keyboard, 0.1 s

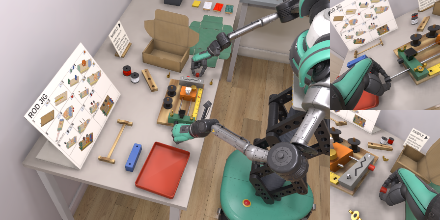R 179 1142 1271, -5 97 -25, -97 1 23, 6, tips 15 31 124, 16 60 126, 6 45 63, -10 43 56, -22 42 51. L 83 1113 839, 6 97 25, 97 0 -23, 7, tips 16 -31 124, 16 -61 126, 7 -45 63, -10 -43 56, -22 -42 51. Base. Camera 1157, 1 75 67, 100 -1 0

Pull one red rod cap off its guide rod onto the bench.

R> thumb 0 -1 0 index 0 2 0 L> z2 thumb 0 2 0 index 0 -2 0
